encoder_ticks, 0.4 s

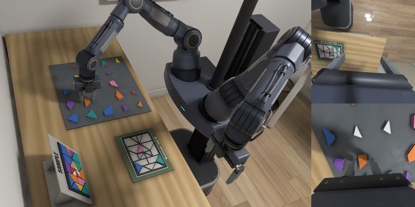R joints 3 57 12 76 -37 55 -58, 574 -155 31, 0 1 -100, -100 8 0, 41. L joints 10 1 -22 95 -17 74 -28, 330 461 273, 0 0 -100, 0 100 0, 110. Torso joints 535. Base. Camera 825 749 1000, -40 -57 -71, -89 42 16
2081,2700,2187,2909,1623,2676,1389,41,2158,2056,1796,3132,1850,2890,1725,110,535,0,0,2048

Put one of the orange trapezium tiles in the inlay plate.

2083,2712,2183,2908,1620,2665,1391,41,2158,2055,1796,3132,1850,2890,1725,110,535,0,0,2048
